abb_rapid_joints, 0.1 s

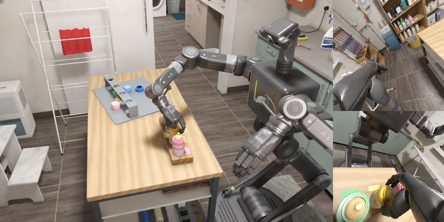R joints 101 26 -110 72 -40 81 80, 472 -101 114, 0 0 -100, -71 70 0, 54, tips 12 12 124, 26 80 125, 5 81 125, -10 43 55, -22 42 50. L joints 95 88 -52 126 84 -98 48, 350 397 316, 0 0 -100, -97 -25 0, 96, tips 15 12 123, 21 -106 124, 4 -106 125, -13 -107 122, -28 -104 102. Torso joints 276. Base. Camera 738 960 950, -17 -81 -55, -98 22 -2
T_ROB_R: MoveAbsJ [101.4,26.4,-109.8,71.8,-40.0,81.5,80.1], vmax, fine, tool0;
T_ROB_R: g_MoveTo 54.3;
T_ROB_R: Set_thumb [12.2,11.6,124.1];
T_ROB_R: Set_index [25.8,80.3,125.2];
T_ROB_R: Set_middle [5.5,81.5,125.1];
T_ROB_R: Set_ring [-9.9,42.7,55.5];
T_ROB_R: Set_little [-21.8,41.7,50.5];
T_ROB_L: MoveAbsJ [95.1,88.3,-52.2,125.6,84.4,-98.4,47.7], vmax, fine, tool0;
T_ROB_L: g_MoveTo 96.0;
T_ROB_L: Set_thumb [15.1,12.0,123.1];
T_ROB_L: Set_index [21.1,-105.7,124.2];
T_ROB_L: Set_middle [4.0,-106.2,125.3];
T_ROB_L: Set_ring [-12.5,-106.9,121.5];
T_ROB_L: Set_little [-28.1,-104.4,102.2];
Set_torso [276.0];
Set_base [0.0,0.0,0.0];

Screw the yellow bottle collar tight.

T_ROB_R: MoveAbsJ [101.7,26.4,-109.7,71.8,-39.9,81.6,80.3], vmax, fine, tool0;
T_ROB_R: g_MoveTo 60.4;
T_ROB_R: Set_thumb [13.2,7.6,124.1];
T_ROB_R: Set_index [25.8,85.3,125.2];
T_ROB_R: Set_middle [5.5,86.5,125.1];
T_ROB_R: Set_ring [-9.9,42.7,56.5];
T_ROB_R: Set_little [-21.8,41.7,51.5];
Set_base [0.0,0.1,0.0];
